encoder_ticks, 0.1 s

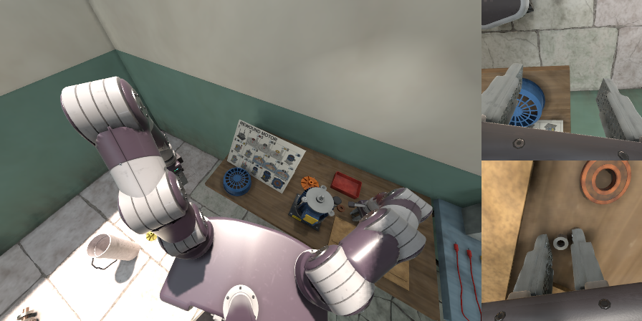R joints 42 77 20 50 -1 32 35, 422 -512 20, 0 -1 -100, 97 24 0, 24. L joints 42 6 25 122 1 26 -71, 269 377 298, 1 0 -100, 47 88 0, 80. Torso joints 849. Base. Camera 11 19 914, 55 16 -82, 27 -96 0
2522,2924,2280,2616,2040,2417,2446,24,2531,2115,2336,3440,2054,2346,1240,80,849,0,0,2048

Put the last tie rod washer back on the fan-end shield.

2522,2929,2279,2612,2040,2417,2446,24,2531,2115,2336,3440,2054,2346,1240,80,849,0,0,2048
